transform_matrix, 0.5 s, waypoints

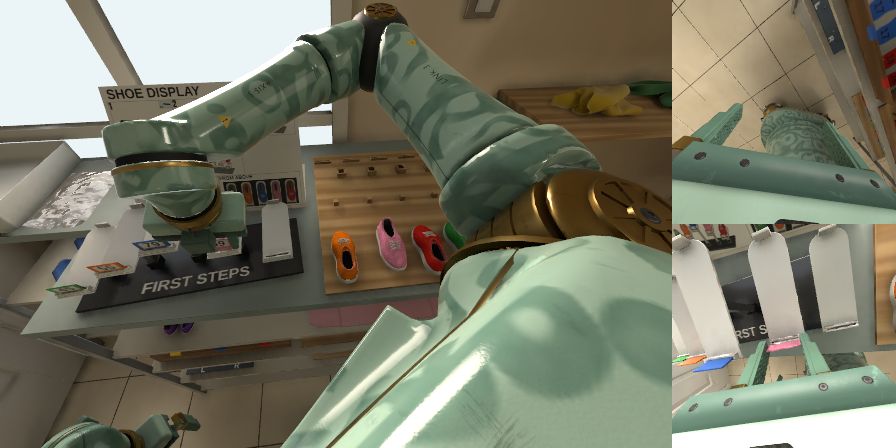R 456 -121 966, 32 -8 -94, -61 -78 -14, 43. L 377 166 660, 0 0 -100, 0 -100 0, 110. Base. Head -50 49. Camera 146 -59 1299, 42 -50 -76, -76 -65 0
right matrix: 0.723 -0.612 0.321 0.456 -0.623 -0.778 -0.081 -0.121 0.299 -0.141 -0.944 0.966; gripper: 0.043
left matrix: 1.000 0.000 -0.001 0.377 0.000 -1.000 0.000 0.166 -0.001 0.000 -1.000 0.660; gripper: 0.110
base: 0.000 0.000 0.000
head: -0.866 0.857

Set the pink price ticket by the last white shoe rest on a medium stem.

right matrix: 0.738 -0.617 0.274 0.457 -0.602 -0.785 -0.145 -0.122 0.305 -0.058 -0.951 0.958; gripper: 0.033
